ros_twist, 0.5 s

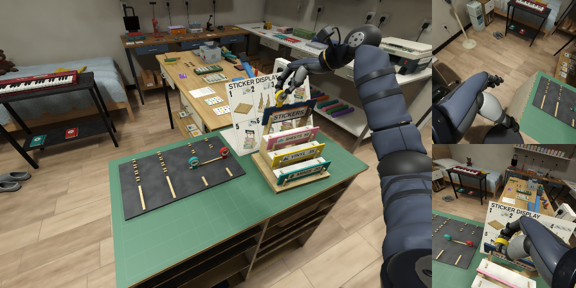R 592 -422 291, 3 45 -89, 100 0 4, 7, tips 16 37 124, 24 59 125, 7 59 125, -10 43 56, -22 42 51. L 376 333 361, 24 -58 -78, -59 -72 36, 96, tips 15 12 123, 21 -106 124, 4 -106 125, -13 -107 122, -28 -104 102. Base. Head -20 41. Camera 129 -29 572, 71 -25 -66, -34 -94 0

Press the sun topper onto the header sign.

right_twist: {linear: {x: -0.001, y: 0.000, z: -0.010}, angular: {x: 0.00, y: 0.00, z: 0.00}}
right_gripper: {position: 0.000}
right_thumb: {thumb_x: 0.000, thumb_y: 0.000, thumb_z: 0.000}
right_index: {index_x: 0.000, index_y: 0.000, index_z: 0.000}
right_middle: {middle_x: 0.000, middle_y: 0.000, middle_z: 0.000}
right_ring: {ring_x: 0.000, ring_y: 0.000, ring_z: 0.000}
right_little: {little_x: 0.000, little_y: 0.000, little_z: 0.000}
left_twist: {linear: {x: 0.000, y: 0.000, z: 0.000}, angular: {x: 0.00, y: 0.00, z: 0.00}}
left_gripper: {position: 0.096}
left_thumb: {thumb_x: 0.000, thumb_y: 0.000, thumb_z: 0.000}
left_index: {index_x: 0.000, index_y: 0.000, index_z: 0.000}
left_middle: {middle_x: 0.000, middle_y: 0.000, middle_z: 0.000}
left_ring: {ring_x: 0.000, ring_y: 0.000, ring_z: 0.000}
left_little: {little_x: 0.000, little_y: 0.000, little_z: 0.000}
cmd_vel: {linear: {x: 0.000, y: 0.000}, angular: {z: 0.000}}
head: {pan: 0.00, tilt: 0.00}
